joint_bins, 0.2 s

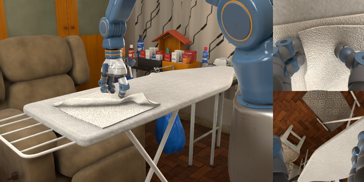R joints -23 35 6 101 -25 57 -46, 439 3 1092, 0 0 -100, 0 100 0, 115, tips 0 -72 116, 15 70 117, -15 70 117. L joints 22 44 -21 87 -2 40 6, 437 480 913, -2 -1 -100, -75 -66 2, 50, tips 0 37 116, 16 -36 117, -16 -35 117. Torso joints 246. Camera -496 401 1179, 96 0 -28, 0 -100 -1

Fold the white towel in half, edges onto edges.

128 128 128 128 128 128 128 255 128 128 128 128 128 128 128 128 128 127 126 128 132 128 126 128 90 128 126 128 128 130 128 128 129 128 128
